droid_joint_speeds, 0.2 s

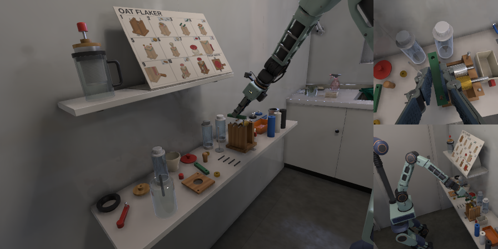R joints -4 24 -34 112 77 28 92, 613 -176 204, 65 0 -76, 1 -100 1, 17. Torso joints 354. Base. Camera 108 597 480, 71 -62 -33, -68 -73 -11

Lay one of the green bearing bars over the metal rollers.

[0.02, 0.05, 0.02, 0.00, 0.03, -0.01, -0.03, 0.94, 0.000, 0.000, 0.000, 0.00]
